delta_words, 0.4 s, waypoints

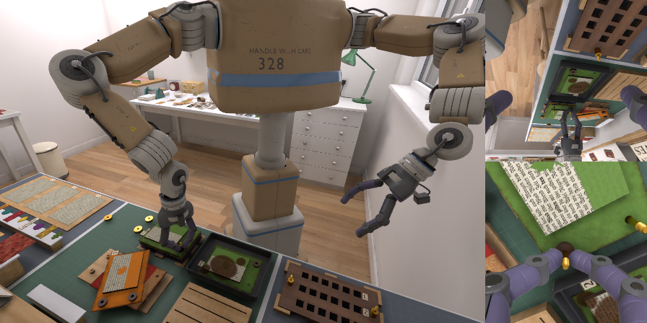R -165 512 449, 0 100 0, 80 0 60, 4, tips 0 -11 146, 0 10 146. L 268 365 418, -57 82 5, -9 0 -100, 95, tips 0 56 146, 0 -55 147. Base. Camera 560, 1 48 88, 100 -1 0

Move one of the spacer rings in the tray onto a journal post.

R up 18 away 1 open 17t500491501i500508500 L right 0 open 1t500500500i500500500 B500500500
